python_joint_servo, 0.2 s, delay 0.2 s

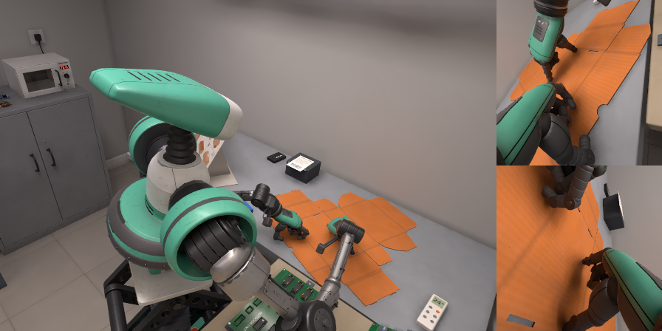R joints 43 32 -45 90 61 -51 -61, 576 -76 9, 50 -2 -87, 10 99 3, 71, tips 8 -10 122, 16 108 123, 6 44 75, -10 41 66, -22 39 60. L joints 16 21 -42 121 7 -74 24, 414 5 -1, 8 -4 -100, -89 44 -9, 30, tips 17 -15 107, 16 -77 108, 6 -44 74, -10 -40 66, -21 -39 60. Torso joints 259. Base. Camera -129 -663 843, 39 75 -54, 90 -44 5
right.servo_j([0.744, 0.563, -0.791, 1.572, 1.061, -0.884, -1.064])
right.gripper.move(0.071)
right.move_thumb(0.008, -0.010, 0.122)
right.move_index(0.016, 0.108, 0.123)
right.move_middle(0.006, 0.044, 0.075)
right.move_ring(-0.010, 0.041, 0.066)
right.move_little(-0.022, 0.039, 0.060)
left.servo_j([0.274, 0.371, -0.735, 2.109, 0.120, -1.283, 0.419])
left.gripper.move(0.030)
left.move_thumb(0.017, -0.015, 0.107)
left.move_index(0.016, -0.077, 0.108)
left.move_middle(0.006, -0.044, 0.074)
left.move_ring(-0.010, -0.040, 0.066)
left.move_little(-0.021, -0.039, 0.060)
torso.move(0.259)
base.move(0.000, 0.000, 0.000)

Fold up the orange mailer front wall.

right.servo_j([0.748, 0.549, -0.810, 1.539, 1.058, -0.898, -1.077])
right.gripper.move(0.068)
right.move_thumb(0.017, -0.008, 0.123)
right.move_index(0.024, 0.109, 0.122)
right.move_middle(0.006, 0.043, 0.076)
right.move_little(-0.021, 0.039, 0.060)
left.servo_j([0.195, 0.422, -0.728, 2.156, 0.018, -1.098, 0.454])
left.gripper.move(0.027)
left.move_thumb(0.014, -0.019, 0.106)
left.move_middle(0.006, -0.044, 0.073)
left.move_ring(-0.010, -0.041, 0.065)
torso.move(0.258)
